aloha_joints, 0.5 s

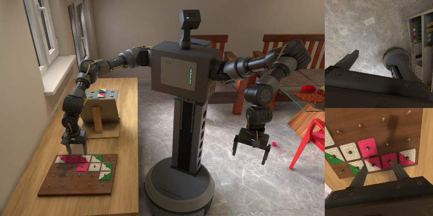R joints 93 22 -118 55 -69 18 96, 653 -311 81, 0 0 -100, 50 -86 -1, 68. L joints -34 130 17 111 -56 22 136, 447 481 230, 0 0 -100, 0 -100 0, 110. Torso joints 723. Base. Camera 1340 531 947, -76 -40 -51, -47 88 1
[-0.596, 2.274, 0.289, 1.929, -0.971, 0.386, 2.365, 1.00, 1.627, 0.379, -2.064, 0.960, -1.204, 0.313, 1.669, 0.62, 0.723, 0.000, 0.000, 0.000]

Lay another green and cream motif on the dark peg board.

[-0.595, 2.274, 0.289, 1.930, -0.971, 0.385, 2.366, 1.00, 1.651, 0.583, -2.185, 0.896, -1.142, 0.400, 1.416, 0.62, 0.723, 0.000, 0.000, 0.000]
